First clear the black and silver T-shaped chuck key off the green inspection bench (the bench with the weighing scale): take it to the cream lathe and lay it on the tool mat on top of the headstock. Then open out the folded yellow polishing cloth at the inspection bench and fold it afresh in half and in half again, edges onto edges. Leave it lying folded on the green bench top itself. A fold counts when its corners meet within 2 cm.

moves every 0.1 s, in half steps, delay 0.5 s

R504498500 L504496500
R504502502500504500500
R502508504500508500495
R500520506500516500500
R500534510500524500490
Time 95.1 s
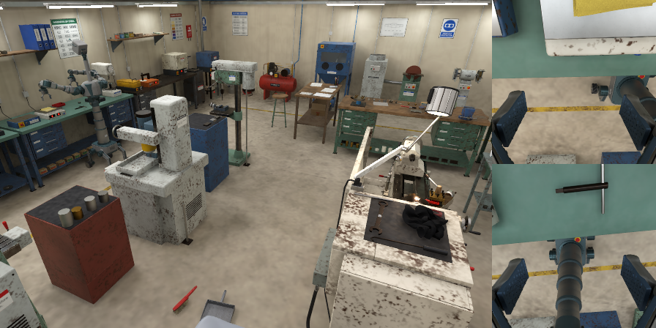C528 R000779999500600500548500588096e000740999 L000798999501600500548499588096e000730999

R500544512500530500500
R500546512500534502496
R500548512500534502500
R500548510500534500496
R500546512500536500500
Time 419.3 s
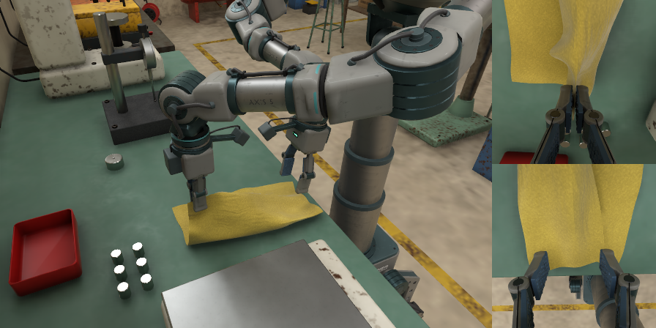C536 R522621399482598491459500591056e500559476 L475615375500600500543500410003e551543355

L501496502
hold
R501496502
hold
hold
hold
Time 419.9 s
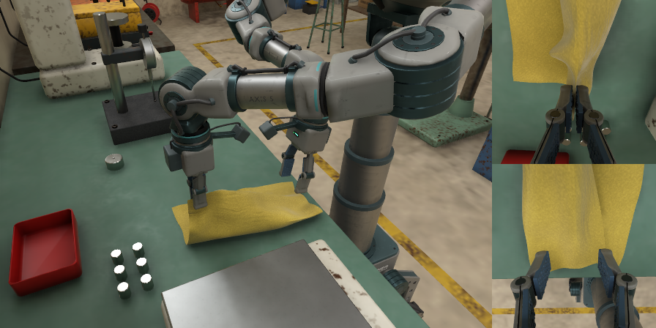C536 R521621399481598491458500591053e500559476 L475615375500600500543500410003e551542355

R497504503
R493512501500500503500
R489522499497498505500
R485528497495498507500
R483532499497500508500
R486532499498498507500
R490528498
R493522498
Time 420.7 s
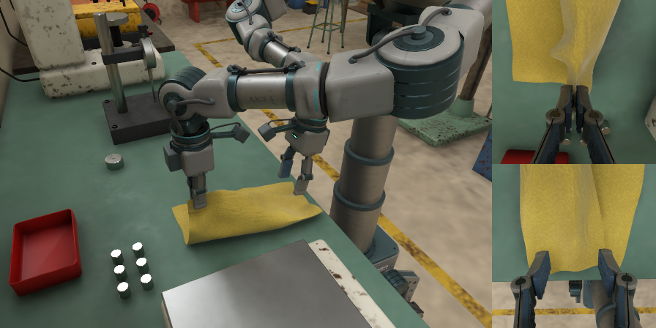C536 R520623398480597491458500591053e501560476 L475615375500600500543500410003e551542355

R497514500
R498508501497500500491
hold
R503496503500500500483
R503494503e499492493
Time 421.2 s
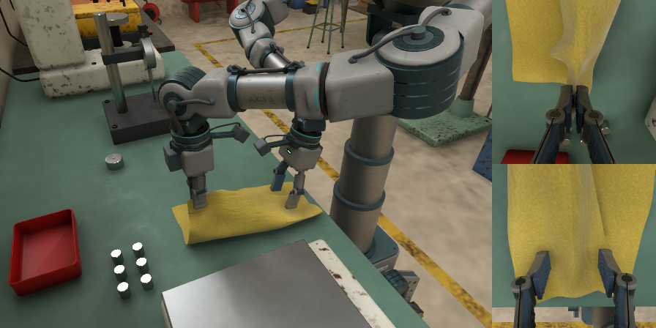C536 R516632397475596489457499590053e503563477 L475615375500600500543500410003e551542355

R501494502500500500490
R501494502
R503494503500500500490
R501496504500500500490
R500496503500500500491
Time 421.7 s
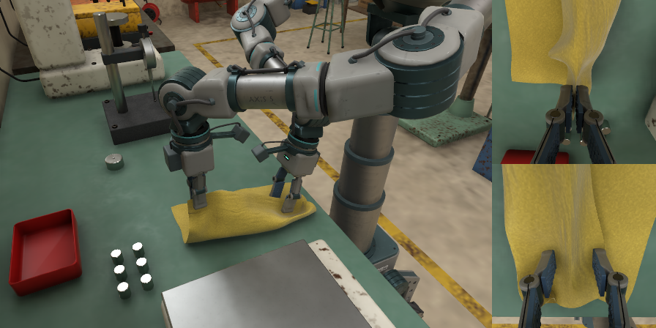C536 R516634397475596488457500590036e503563477 L474615375500600500543500410003e551542355

R500498503500500500492
hold
R503498503498500501495
hold
hold
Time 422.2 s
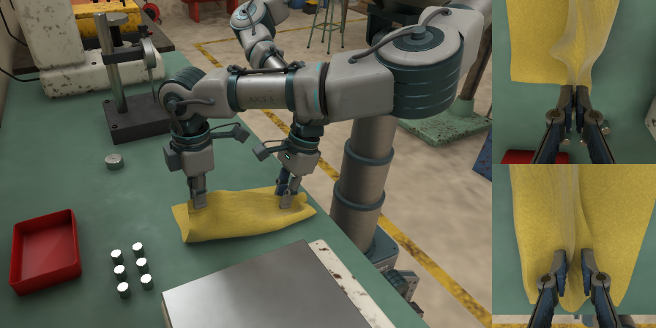C536 R516634397475596488457500590016e503562476 L475615375500600500543500410003e551542355

hold
hold
hold
hold
hold
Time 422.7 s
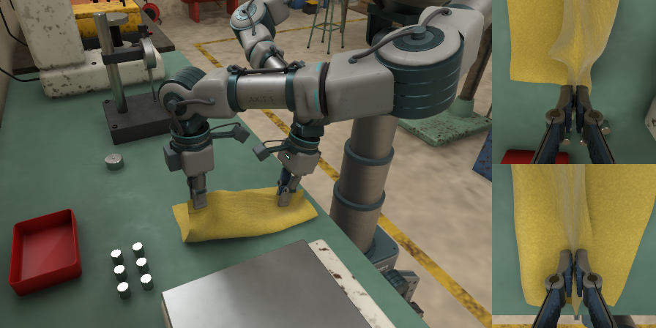C536 R516634397475596488457500590002e503562476 L475615375500600500543500410003e551542355

R503488503502500496500 L501494504
R504478505503500495500 L501490504
R507462505505502490500 L500486503
R509450508507502486500 L500482500
R509436508507500483500 L501474502e494484500
R509424508508498482500 L501466502500498500500
R509412508510496484500 L498456501500496500500
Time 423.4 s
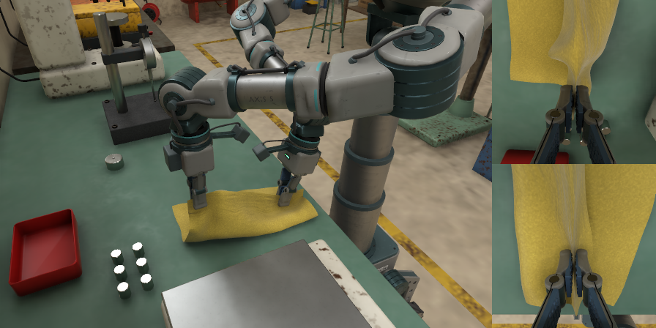C536 R516633397476596488457500590002e502562476 L475615375500600500543500410003e551542355

R509402508508496485500e482458489 L501450502499496498500
R508396512507492486500e479454491 L504440502499492498500
R504396517506488489500e479454497 L507432502500488500500
R498398528506484492500e477454504 L508420503500482500500
R492400536505478496500 L513410502500478500500
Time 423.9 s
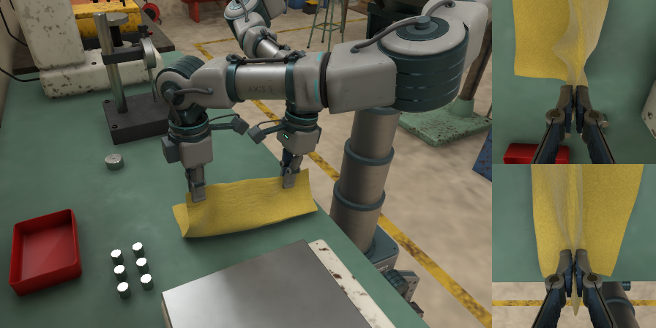C536 R518617398490599495456500590002e498555476 L474608375500600500544501410003e551538354

R487404543502472499500e466440522 L517408504500474500500
R488410547500470500500e463428527 L522414507499472498500
R492430552502468499500e466434532 L533428511499468498500
R497450555503466500500e472444535 L544450520502466499500
R500470558501464502500e476464539 L555470524502464499500
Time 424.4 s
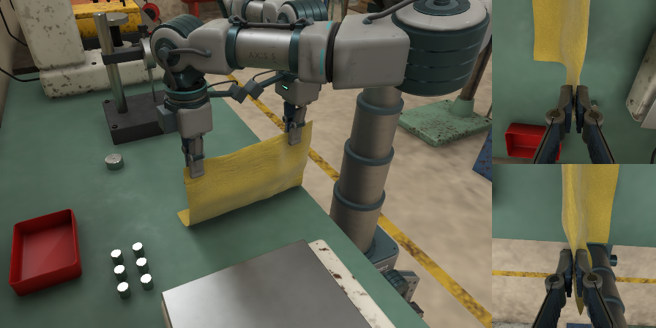C536 R519592402500600499449500586002e493545477 L475593375500600500552500415003e552532351

R503484561500464500500e478482545 L562484529502464499500
R504492563502464499500e483498544 L563490530500464500500
R504492563502462499500e484500546 L563492530499462498500
R505492561502462499500 L563492530500462497500
R505490561500462500500 L564492532502462499500
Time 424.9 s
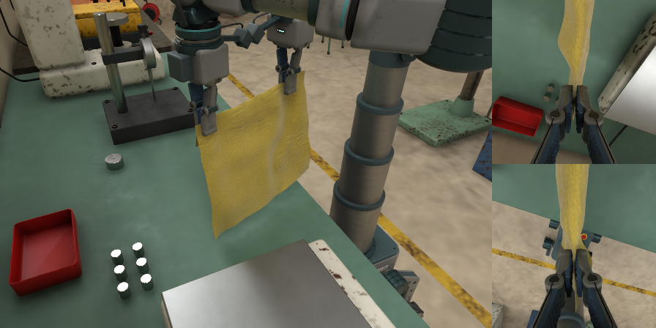C536 R517571415500600500425500566002e482528488 L483573377500600500576500435003e558524345

R506492559501462502500 L566492533502462499500e527498485
R504494554501464502500 L566494533502462499500e524494488
R502496546502464499500 L566496533502464499500
R500496537502462499500 L565498536502464499500
R500500534500462500500 L567502538500462497500
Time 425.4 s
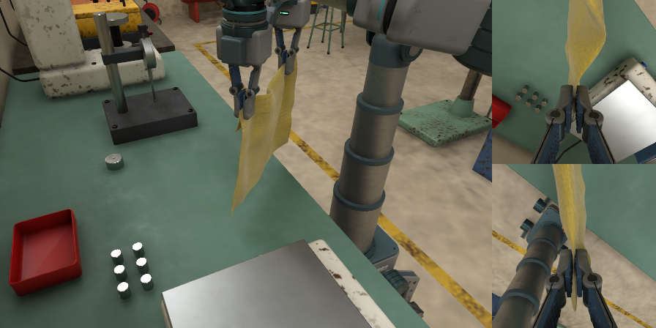C536 R518569431501600500407501536002e478527501 L500570384500600499593500464003e567524339

R501500531500464500500 L566502540500462497500
R501500531500464500500 L566502540502462499500
R499500530500462500500 L566502540502464499500
R499500530500464500500 L565502539502464499500
R501500528500468500500 L560502536502466499500
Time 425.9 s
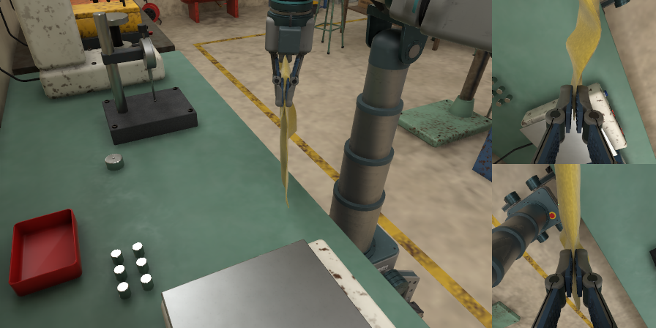C536 R518568443500600500400500502002e476527510 L517570393499600499600501498003e574523336

R500500521501476502500 L545500527502474499500
R502498514501484502500 L528500521502484499500
R501498507500492500500 L515500511
hold
hold
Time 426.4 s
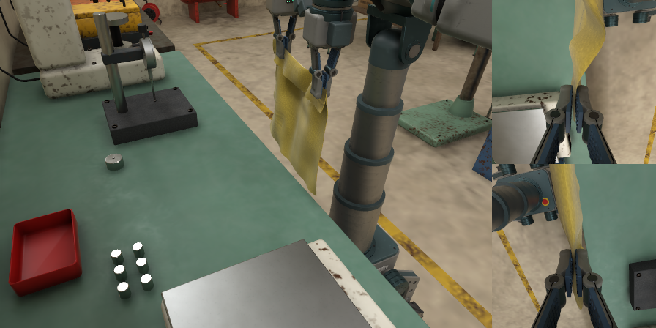C536 R518569450501600500404501471002e475528516 L533570401499600499596501529003e576524335

hold
hold
hold
hold
hold
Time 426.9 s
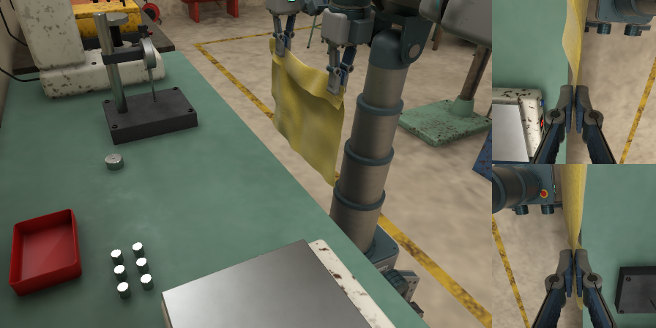C536 R518569453500600500409500459002e475528518 L540571405500600500591500541003e576525335

hold
hold
hold
hold
hold
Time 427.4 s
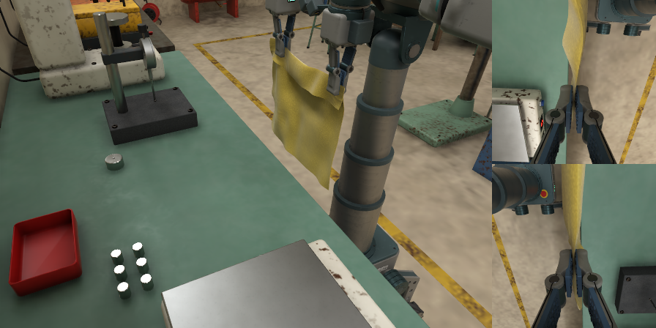C536 R518569453500600500409500459002e475528518 L540571405500600500591500541003e576525335

hold
hold
hold
hold
hold
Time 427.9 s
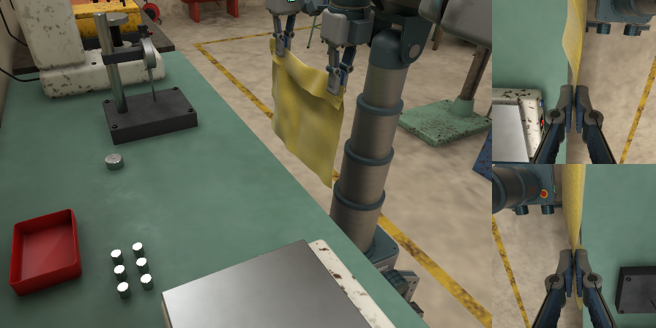C536 R518569453500600500409500459002e475528518 L540571405500600500591500541003e576525335

hold
hold
hold
R501512504 L501510504
R500528506500498500500 L501526504500498500500
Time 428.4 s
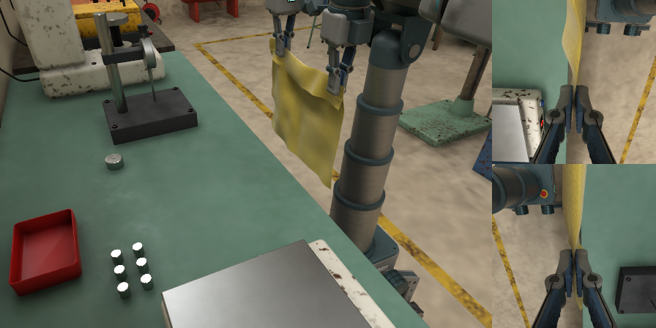C536 R518569453500600500409500459002e475528518 L540571405500600500591500541003e576525335

R497554508 L500550503
R494574508 L498570501
R487584503498500501500 L490580498
R477584498 L481580493
R467582492 L468580488
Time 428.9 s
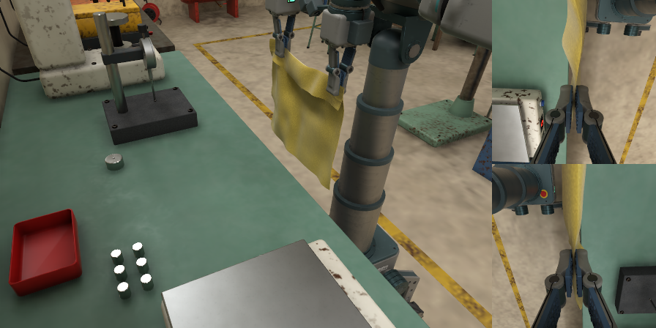C536 R518571453500600500409501459002e475530519 L540573405500600500591500541003e576526335

R457580484 L459578483
R449572478 L448572476
R442564473 L440564473
R434556470 L433554471e476516515
R426548466 L427546468e469508516
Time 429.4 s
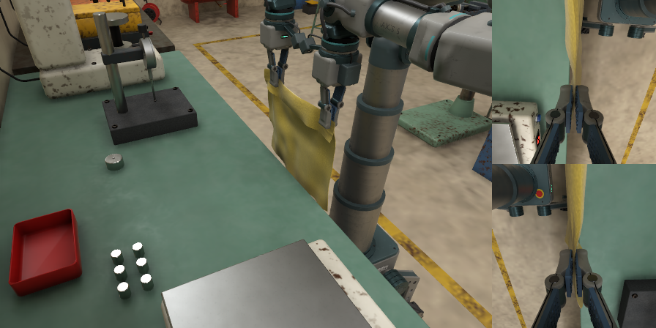C536 R514590453500600500409501459002e477540523 L537591404500600500591500542003e578536336

R423542466 L422540464
R422540464 L420540463
R420536463 L419536464
R420532463 L417532466
R418528463e505500451 L416528464498498501500
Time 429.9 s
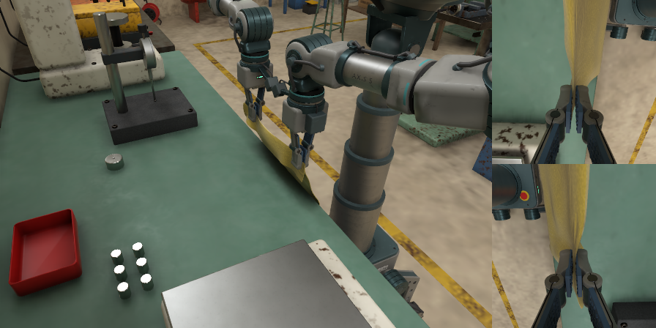C536 R498611446501600501409501459002e480548522 L521612397501600500591499542003e574544340

R416526461 L416526464
R420524463 L420524466
R433524468 L431522469500500503500
R455522478 L453522480
R475522487 L472524489
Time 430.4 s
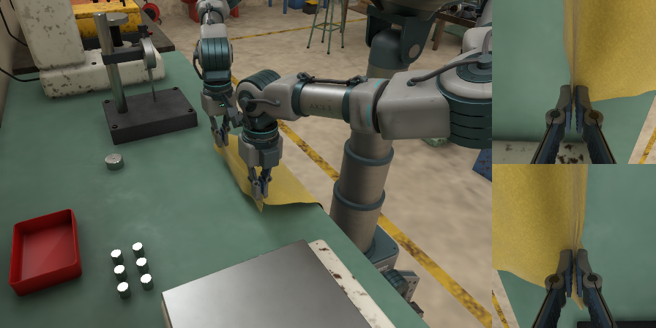C536 R479622437501600501409501459002e481551515 L502622388501600500591499541003e566547345

R490522495 L487522498
R499522498 L497522500
R500518500 L498516501
R498510501500500500510 L498510501500500500510
R496504501 L496502498
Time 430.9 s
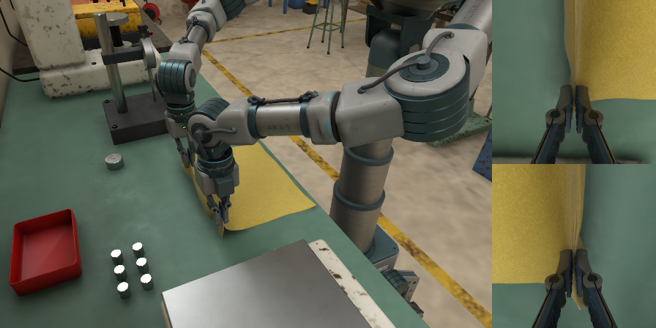C536 R460630429501600501409501459002e484552501 L483631379501600500591499542003e555550354

R492502499500500500517 L493502498500500500518
R490502498 L489502496
R489504496500500500515 L489504496500500500514
R489504496 L490504495
R489504496500500500514 L490504495498500501513
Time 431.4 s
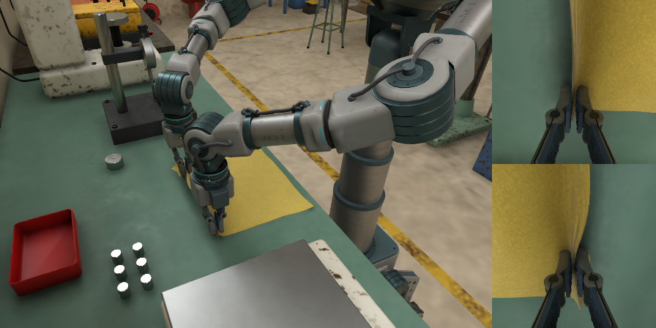C536 R458635427500600500409500459006e486555498 L481636378500600500591500542006e554553357

R489504496 L489504496
R489504496500500500512 L489504496500500500512
R489504496 L490504495
R492502497 L492502497
R496494498 L495492497
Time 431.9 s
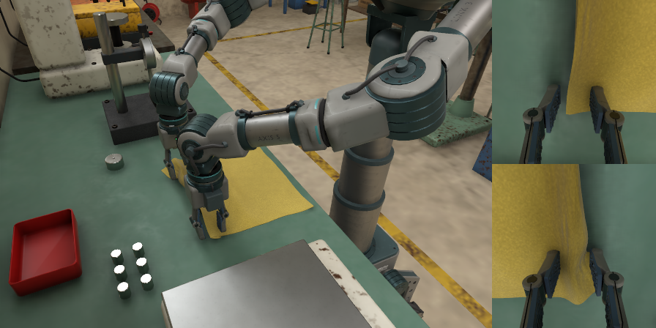C536 R455635426500600500409500458037e488555494 L478636377501600500591499542037e551553360

R498480501 L497480500
R500458500 L498458501498500501500e497476487
R503438503e481470514 L503438503
R508428512e477464525 L513428502
R510426523 L521426500
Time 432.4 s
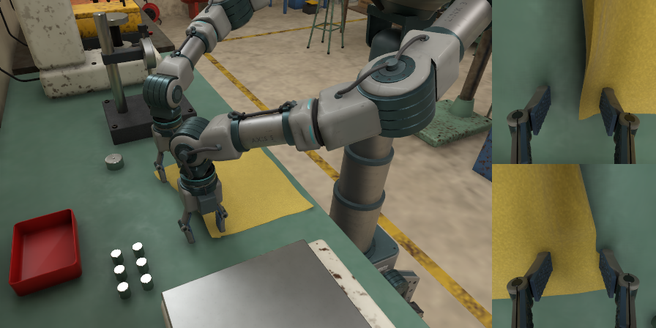C536 R452636425500600500409501458055e489555491 L476637376501600500591499542056e549554362

R518430540 L536428498
R524430556500500500497 L550428497500500500497
R528430566 L561428495
R532430570502500499496 L567426495502500499496
R533432572 L567428495
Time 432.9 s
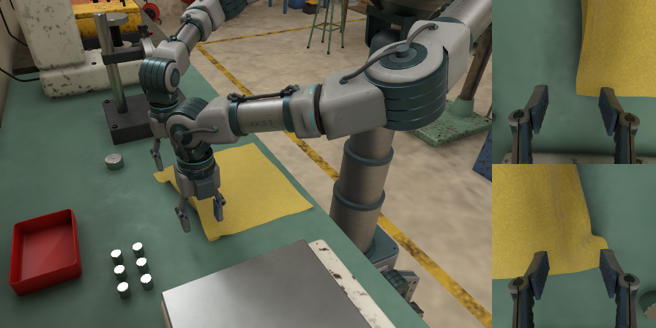C536 R452623426500600500409500458056e483547499 L476624375500600500591500542056e552545355

R530432572e490466572 L566430494
R529434570500500497500e494462566 L563434493499500498500
R526438564e500470564 L559438494
R521452548500500497497 L544450496
R515470532502500499497 L530466498
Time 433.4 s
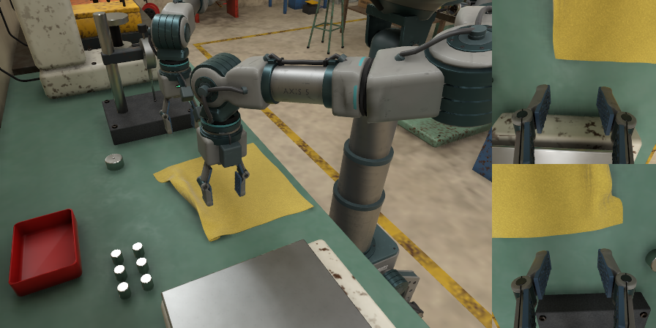C536 R459605441499600500409499458052e477540521 L491605373499600500591501542051e566537342

R507484515 L514484498
L503494500
R500498503 L501498502
hold
R503500503 L503500503
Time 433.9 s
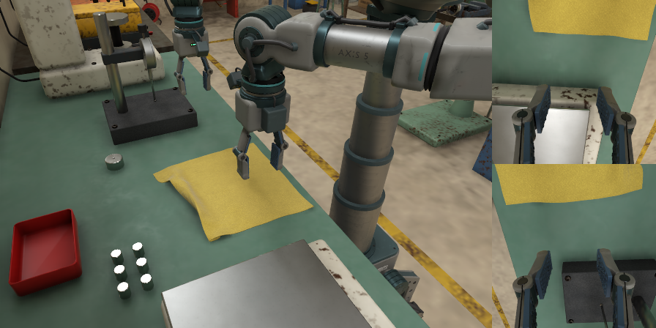C536 R466590457499600499409499458049e477533537 L505590372499600499591501542051e577531335

R505510496 L501510507
R505528490 L496528511
R506554482 L491554521e476518512
R510576475499498498503 L488576529500498500500
R511588472 L486588533
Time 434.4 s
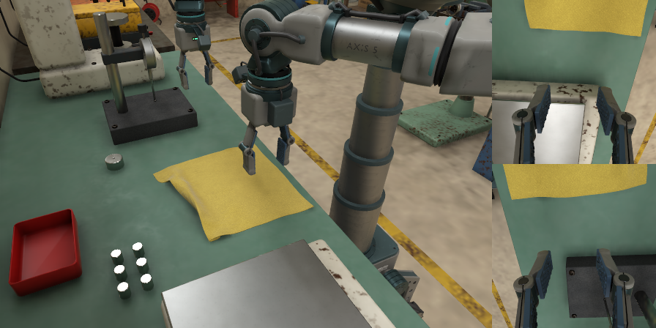C536 R466589458500600500409500458049e477533537 L506589371500600500591500542051e578531335

R512592471500498500500 L486594533
R514592470 L488596535
R514592470 L488594535501498502500
R511586472e514540459 L489586530
R510576478e514534461 L491576526
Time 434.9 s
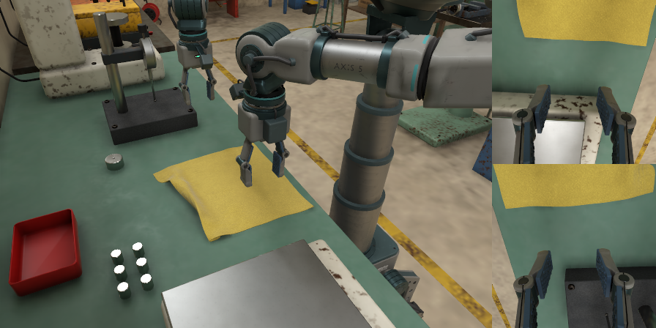C536 R468603453500600500409500458052e478541531 L504603376501600500591500543051e572538339

R507556486 L494558518
R503540495 L498540510
R503522500 L501522504
R501512502 L503512503
L501506502500500500500
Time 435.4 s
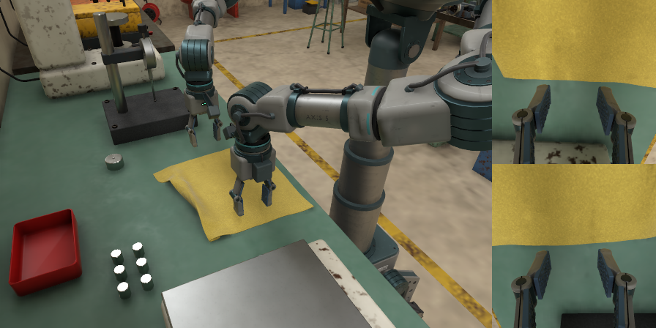C536 R470626446501600501410501457052e481551522 L500627383501600500590499543051e567549345

hold
hold
R501504502502500499496 L501504502500500500497
R503502500502500499492 L501502502500500500504
R503502503
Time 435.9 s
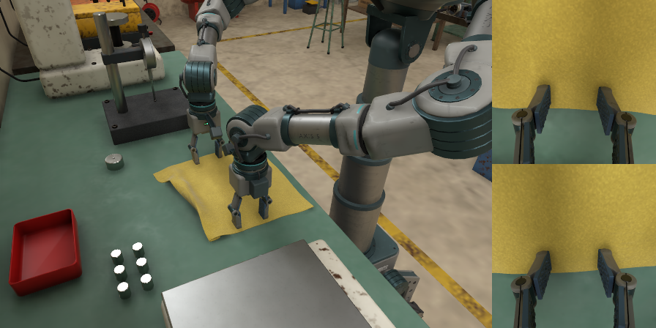C536 R470636443500600500410500457052e483556518 L499637386500600500590500543052e565554349

R501504504500500500497 L502502499500500500506
R503502503
R503502503502500499496 L503502500500498500506
hold
R501502504500500500497 L502502499500500500506
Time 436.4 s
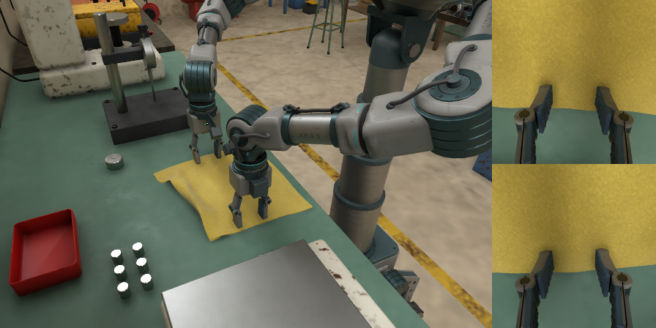C536 R470636443500600500410500457045e483556517 L499637386500600500590500543046e564554349

R503502503
R501502502502500499496 L503502500500500500507
hold
R501502504500500500494 L503502500500500500494
R503502503
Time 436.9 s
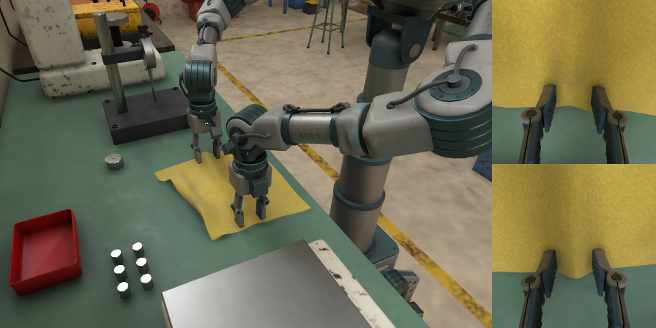C536 R470635443500600500410500457038e483555518 L499636386500600500590500543039e565554349

R503502503500500500495 L501502502500500500494
L503502500
R501502504502500499490 L502502499499500498490
R503502503 L503502500499500498490
R503502500500500500493 L501502502500500500493
